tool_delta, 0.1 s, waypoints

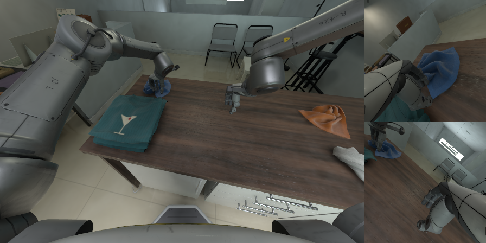R 218 376 417, 0 100 0, 5 0 100, 42, tips 14 22 134, 25 79 136, 7 80 136, -11 80 132. L -150 464 677, 0 100 0, 69 0 -72, 32, tips 15 -28 134, 24 -75 135, 6 -77 135, -11 -78 131. Base. Head 0 49. Camera 1379, 0 75 66, 100 0 0

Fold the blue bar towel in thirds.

R499500501500500500501t500500500m500500499r500500500 L502492523500500502503t499503500i500499500m500499500r500500500 B500500500 E504498
